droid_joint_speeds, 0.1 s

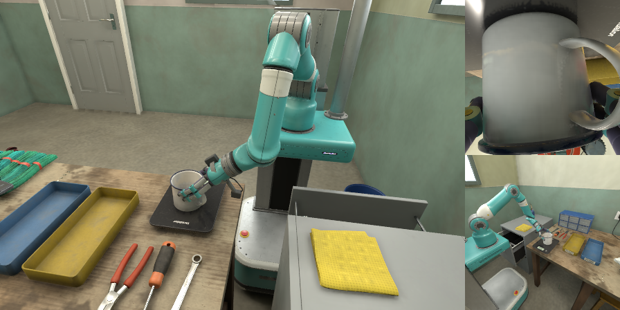R joints 16 49 109 -106 59 51, 428 -285 80, 3 -81 -59, 100 -2 7, 74, tips 0 -48 122, 10 40 123, -10 41 123. Torso joints 484. Camera 947 -92 512, -84 -13 -52, -16 99 2

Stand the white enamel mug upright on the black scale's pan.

[0.00, 0.00, -0.01, 0.00, 0.00, -0.01, 0.44, 0.000, 0.000, 0.000, 0.000, 0.000, 0.000, 0.000, 0.000, 0.000, 0.000]
